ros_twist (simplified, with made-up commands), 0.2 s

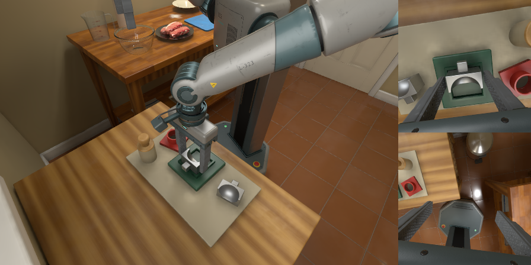R 522 27 1219, 0 0 -100, 0 -100 0, 128. L 483 418 944, 0 0 -100, 33 -95 0, 77. Camera 630 748 1447, -31 -61 -73, -90 44 1

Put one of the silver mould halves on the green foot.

right_twist: {linear: {x: 0.000, y: 0.000, z: 0.000}, angular: {x: 0.00, y: 0.00, z: 0.00}}
right_gripper: {position: 0.128}
left_twist: {linear: {x: 0.000, y: 0.000, z: 0.000}, angular: {x: 0.00, y: 0.00, z: 0.00}}
left_gripper: {position: 0.086}
